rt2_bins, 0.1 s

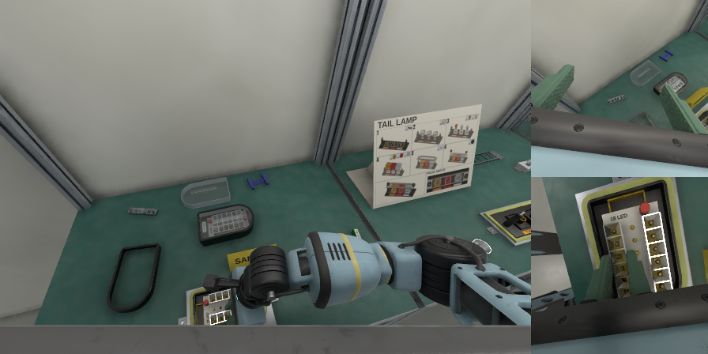R 250 80 52, -11 41 -90, 97 24 -1, 20. L 403 447 496, 79 -29 -55, -48 -84 -24, 110. Base. Head 0 46. Camera 113 0 650, 70 0 -72, 0 -100 0

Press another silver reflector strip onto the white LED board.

0 128 128 123 128 128 128 255 128 128 128 128 128 128 0 128 128 128 128 128
